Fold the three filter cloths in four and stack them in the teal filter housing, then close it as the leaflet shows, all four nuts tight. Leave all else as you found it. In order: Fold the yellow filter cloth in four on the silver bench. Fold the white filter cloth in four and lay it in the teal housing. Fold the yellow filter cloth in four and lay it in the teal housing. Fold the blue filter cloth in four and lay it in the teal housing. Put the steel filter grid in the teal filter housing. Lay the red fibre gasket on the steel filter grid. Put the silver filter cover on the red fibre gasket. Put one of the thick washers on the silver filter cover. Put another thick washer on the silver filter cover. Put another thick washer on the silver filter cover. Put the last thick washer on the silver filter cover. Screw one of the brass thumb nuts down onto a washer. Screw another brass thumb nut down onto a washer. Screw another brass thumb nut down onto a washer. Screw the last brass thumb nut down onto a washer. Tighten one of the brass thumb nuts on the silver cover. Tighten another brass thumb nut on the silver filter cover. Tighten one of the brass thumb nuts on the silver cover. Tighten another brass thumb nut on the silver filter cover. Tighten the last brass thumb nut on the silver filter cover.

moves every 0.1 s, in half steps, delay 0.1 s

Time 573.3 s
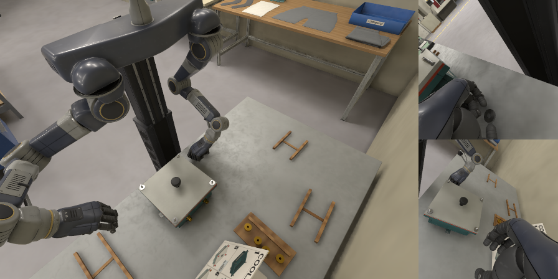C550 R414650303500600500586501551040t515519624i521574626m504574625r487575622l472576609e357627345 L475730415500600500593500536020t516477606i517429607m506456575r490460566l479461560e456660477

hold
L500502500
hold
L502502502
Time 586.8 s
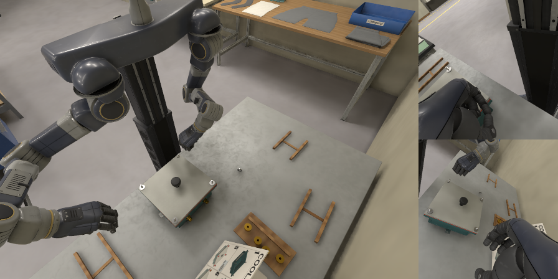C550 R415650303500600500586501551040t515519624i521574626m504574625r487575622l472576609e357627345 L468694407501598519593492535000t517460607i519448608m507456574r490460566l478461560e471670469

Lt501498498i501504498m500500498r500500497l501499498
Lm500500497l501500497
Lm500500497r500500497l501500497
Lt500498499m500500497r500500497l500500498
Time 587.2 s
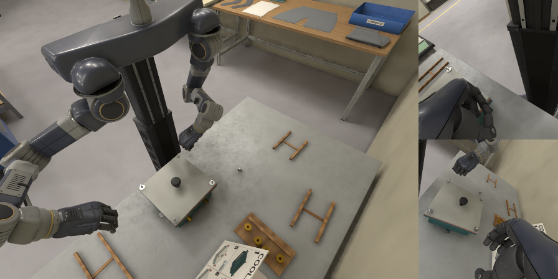C550 R415650303500600500586501551040t515519624i521574626m504574625r487575622l472576609e357627345 L468694407501598519593492535000t518460606i519449608m507456572r490460564l479461558e471670469

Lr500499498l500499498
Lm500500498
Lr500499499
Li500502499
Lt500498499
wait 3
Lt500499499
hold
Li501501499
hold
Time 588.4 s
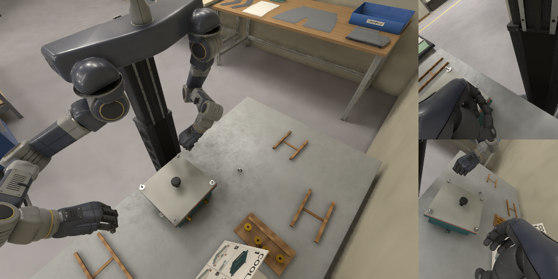C550 R415650303500600500586501551040t515519624i521574626m504574625r487575622l472576609e357627345 L468694407501598519593492535000t517461606i519449608m507456568r490459561l479460555e471670469

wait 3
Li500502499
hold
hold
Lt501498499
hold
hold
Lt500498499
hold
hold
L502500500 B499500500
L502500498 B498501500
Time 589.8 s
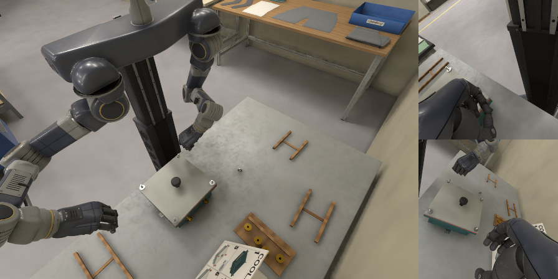C550 R415650303500600500586501551040t515519624i521574626m504574625r487575622l472576609e357627345 L468694407501598519593492535000t517461606i520449608m507456568r490459561l479460555e471670469

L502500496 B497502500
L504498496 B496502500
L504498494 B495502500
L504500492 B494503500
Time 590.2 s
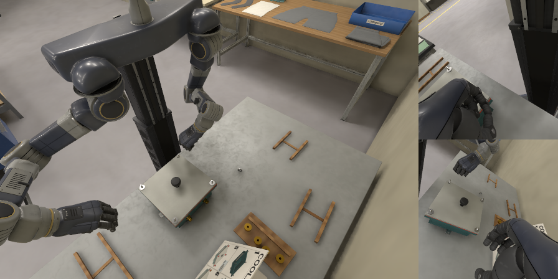C550 R414650304499600500586501551040t515519624i521574626m504574625r487575622l472576609e356627346 L468694407501598519593492535000t517461606i520449608m507456568r490459561l479460555e473671469

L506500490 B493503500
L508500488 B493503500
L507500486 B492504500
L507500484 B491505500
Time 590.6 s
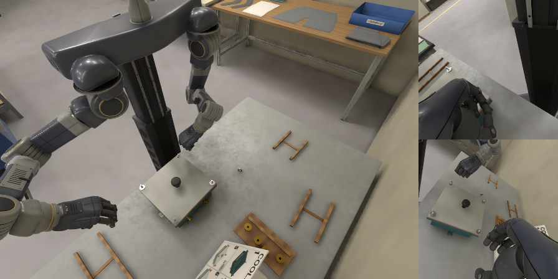C550 R413650307500600500586501551040t515519624i521574626m504574625r487575622l472576609e355627349 L468694407501598519593492535000t517461606i520449608m507456568r490459561l479460555e475672469

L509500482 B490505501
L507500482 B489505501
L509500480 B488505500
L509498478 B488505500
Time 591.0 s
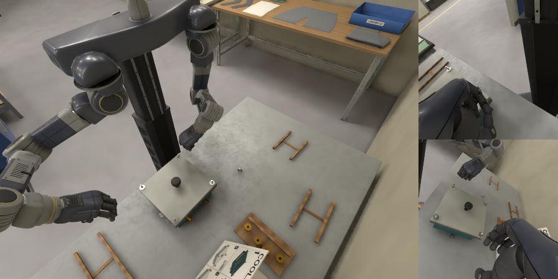C550 R412650311499600500586501551040t515519624i521574626m504574625r487575622l472576609e354627354 L468694407501598519593492535000t517461606i520449608m507456568r490459561l479460555e480674470

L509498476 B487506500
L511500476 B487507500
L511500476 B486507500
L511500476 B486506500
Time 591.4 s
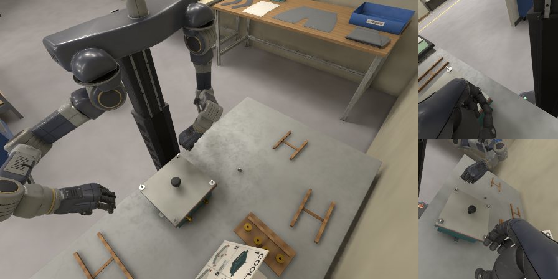C550 R409650317500600500586501551040t515519624i521574626m504574625r487575622l472576609e351627359 L468694407501598520593492535000t517461606i520449608m507456568r490459561l479460555e487675470

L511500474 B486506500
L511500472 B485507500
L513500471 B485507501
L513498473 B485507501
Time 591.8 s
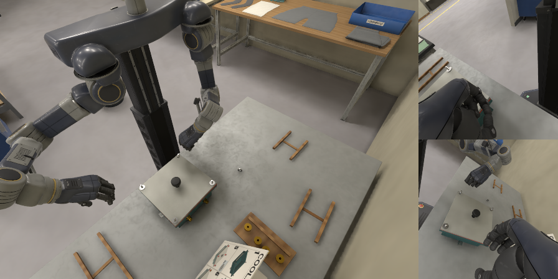C550 R407650323500600500586501551040t515519624i521574626m504574625r487575622l472576609e349627366 L468694407501598520593492535000t517461606i520449608m507456568r490459561l479460555e494675471

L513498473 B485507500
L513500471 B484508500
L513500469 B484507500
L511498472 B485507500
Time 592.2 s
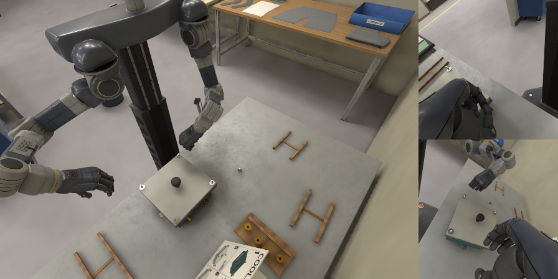C550 R405650329499600500586501552040t515519624i521574626m504574625r487575622l472576609e346627373 L468694407501598520593492536000t517461606i520449608m507456568r490459561l479460555e499673472

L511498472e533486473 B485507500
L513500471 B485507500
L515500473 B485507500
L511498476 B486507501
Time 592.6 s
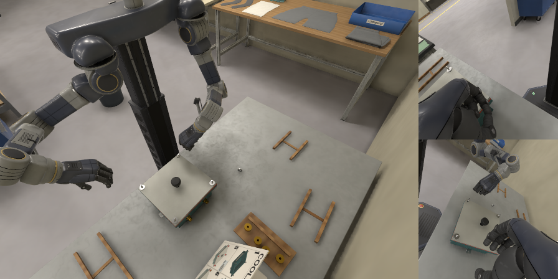C550 R401650337499600500586501552040t515519624i521574626m504574625r487575622l472576609e344627380 L468694407501598520593492536000t517461606i520449608m507456568r490459561l479460555e502670473

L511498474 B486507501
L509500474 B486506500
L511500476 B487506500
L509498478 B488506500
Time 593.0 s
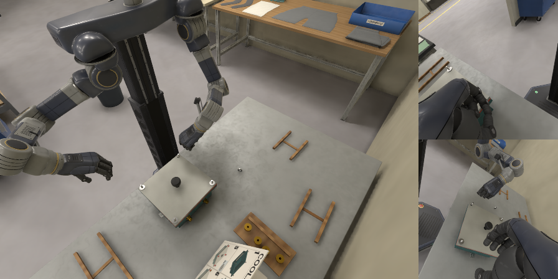C550 R399650344499600500586501552040t515519624i521574626m504574625r487575622l472576609e341627386 L468694407501598519593492536000t517461606i520449608m507456568r490459561l479460555e504668474

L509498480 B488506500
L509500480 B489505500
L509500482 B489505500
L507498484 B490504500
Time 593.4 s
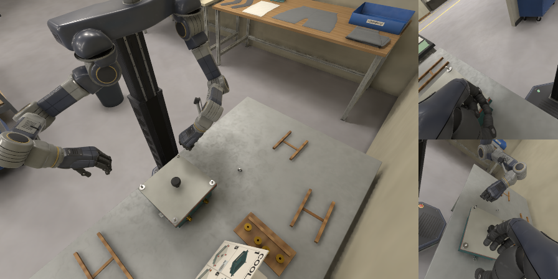C550 R397650348499600500586501552040t515519624i521574626m504574625r487575622l472576609e339627391 L468694407501598520593492536000t517461606i520449608m507456568r490459561l479460555e504665475

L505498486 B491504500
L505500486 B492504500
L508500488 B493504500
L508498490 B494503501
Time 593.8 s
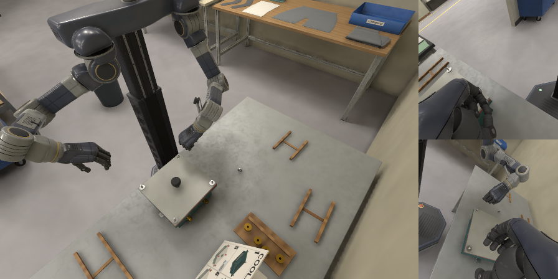C550 R395650353500600500586501552040t515519624i521574626m504574625r487575622l472576609e337627396 L468694407501598519593492536000t517461606i520449608m507456568r490459561l479460555e504663476

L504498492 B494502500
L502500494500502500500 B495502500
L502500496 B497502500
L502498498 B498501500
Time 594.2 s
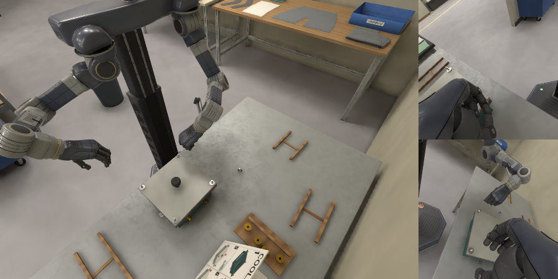C550 R395650356499600500586501552040t515519624i521574626m504574625r487575622l472576609e336627398 L468694407501598519593492535000t517461606i520449608m507456568r490459561l479460555e503662476

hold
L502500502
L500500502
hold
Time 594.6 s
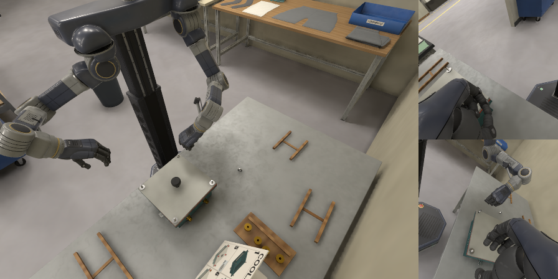C550 R394650356499600500586501552040t515519624i521574626m504574625r487575622l472576609e336627399 L468694407501598519593492535000t517461606i520449608m507456568r490459561l479460555e503661476

hold
hold
L514500501498494500500t500500499i500499500
L532502499496488500500t500507502i499491501m500500503r500500502l500500502
L550506498492480500500t499515501i498482501m499500505r500501505l500500503
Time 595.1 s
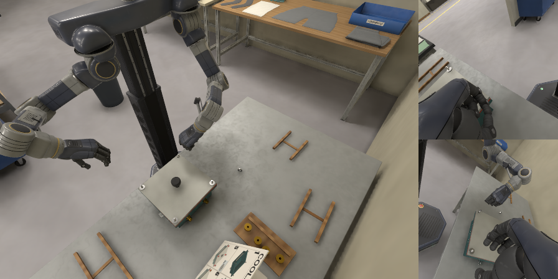C550 R394650356500600500586501552040t515519624i521574626m504574625r487575622l472576609e336627399 L469694407501598519593492537000t517461606i520449608m507456568r490459561l479460555e503662476

L562508496490474500500t499516502i497481500m499500505
L572514491490470498500r500501503l500500502
L578518489490468498500t500504499i499495499
L580522487490468498500
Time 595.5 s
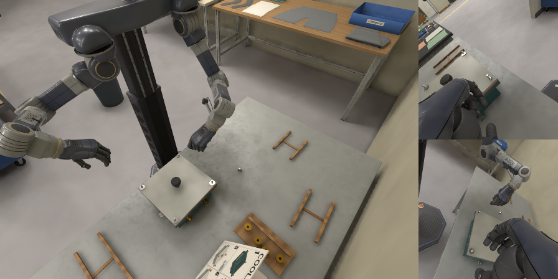C550 R394650356500600500586501552040t515519624i521574626m504574625r487575622l472576609e336627399 L480695405498599514586495551017t517476607i517431608m506456573r490460565l478460558e504664483

L577522483492470498500l500501501
L575524479494470496500
L577528475494468496500l501501501
L585532471494466496500
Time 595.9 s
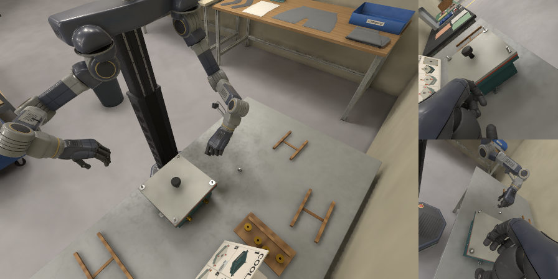C550 R394650356500600500586501552040t515519624i521574626m504574625r487575622l472576609e336627399 L499701400497600506569498572020t517477606i517428608m506456574r490460566l478461559e504665486

L589534466494464494500
L583538465494466494500
L573544467496472496500
L549548478496480496500
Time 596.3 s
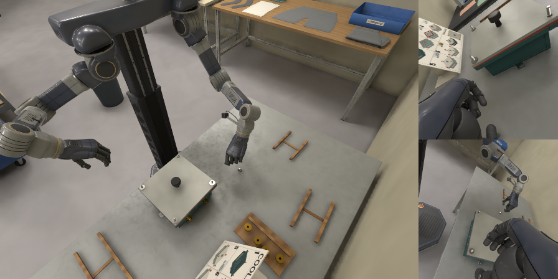C550 R394650356499600500586501552040t515519624i521574626m504574625r487575622l472576609e336627399 L517709392499600502548499588020t517477606i517428607m506456574r490460566l479461560e507663484

L526548489496490496500
L508544498498496498500
L500536500
L498520502
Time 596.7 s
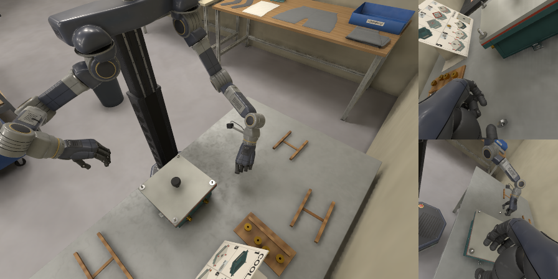C550 R394650356499600500586501552040t515519624i521574626m504574625r487575622l472576609e336627399 L525720388500600500539500592020t517477606i517428607m506456574r490460566l479461560e507662481

hold
L498500504
hold
hold
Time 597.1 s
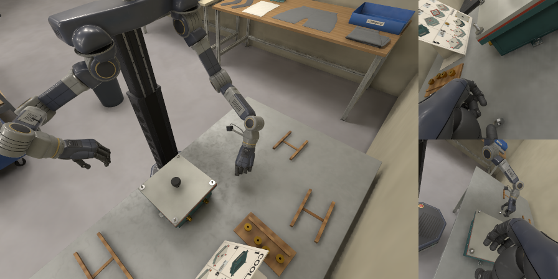C550 R394650356499600500586501552040t515519624i521574626m504574625r487575622l472576609e336627399 L525723388500600500539500592020t517477606i517428607m506456574r490460566l479461560e507662481

L500498502
hold
L500504502
L500510502
L500510502
L500510502
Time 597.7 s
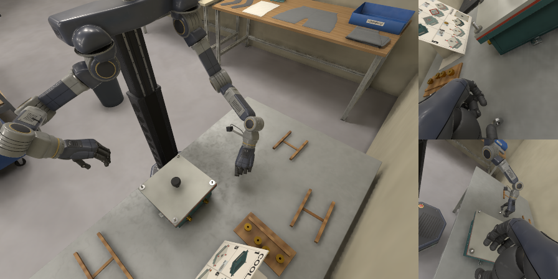C550 R394650356499600500586501552040t515519624i521574626m504574625r487575622l472576609e336627399 L525724388500600500539500592020t517477606i517428607m506456574r490460566l479461560e507662480

L500510504
L498510504
L498510504
L500508502
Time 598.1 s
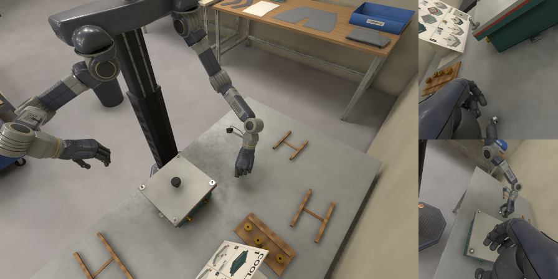C550 R394650356499600500586501552040t515519624i521574626m504574625r487575622l472576609e336627399 L525726388500600500539500592020t517477606i517428607m506456574r490460566l479461560e506662480

L500508498
L498508496
L496504496
L496500494
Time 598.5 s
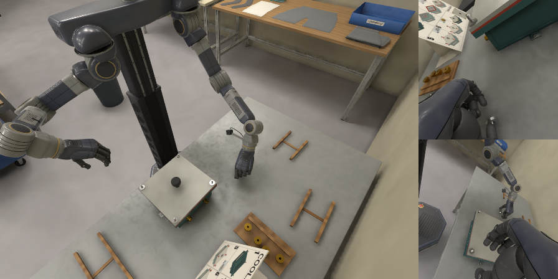C550 R394650356499600500586501552040t515519624i521574626m504574625r487575622l472576609e336627399 L525729388500600500539500592020t517477606i517428607m506456574r490460566l479461560e506661479

L496498492
L496498492
hold
hold
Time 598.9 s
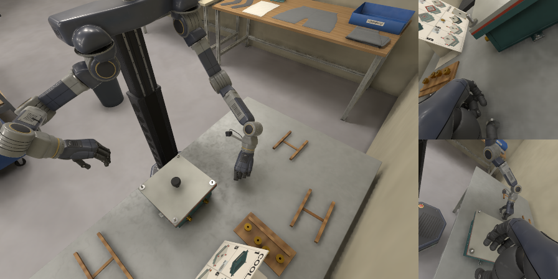C550 R394650356500600500586501552040t515519624i521574626m504574625r487575622l472576609e336627399 L524729386500600500539500592020t517477606i517428607m506456574r490460566l479461560e506660477

hold
hold
hold
L498498504
hold
